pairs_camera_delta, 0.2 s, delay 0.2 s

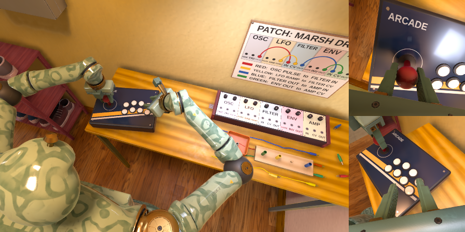R -102 -57 856, -59 -5 81, 58 -73 37, 34. L -307 -75 941, 1 46 89, 100 5 -4, 32. Base. Camera 897, -2 -46 -89

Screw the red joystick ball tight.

R: position x=+0 y=+0 z=+0 rotation rx=+0.0 ry=+0.1 rz=+0.0 | L: position x=+1 y=+1 z=+0 rotation rx=+0.9 ry=+24.4 rz=+46.0 grip=-32
